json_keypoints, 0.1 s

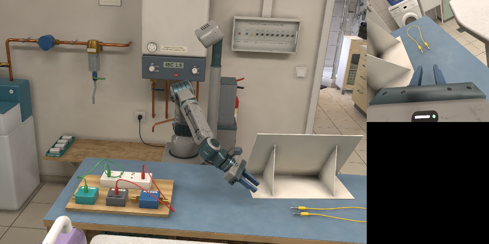R -239 620 950, -81 16 -56, 32 93 -19, 28. Base. Camera -18 1931 1705, 4 -93 -36, -100 -6 4
{"arm": {"points": [-141.5, 600.5, 1018.1, -246.4, 597.2, 955.1, -231.1, 642.0, 945.7]}, "base": [0.0, 0.0, 0.000]}

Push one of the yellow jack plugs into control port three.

{"arm": {"points": [-195.4, 623.8, 999.5, -298.0, 601.6, 936.5, -295.0, 649.8, 933.3]}, "base": [-0.1, 0.0, 0.000]}
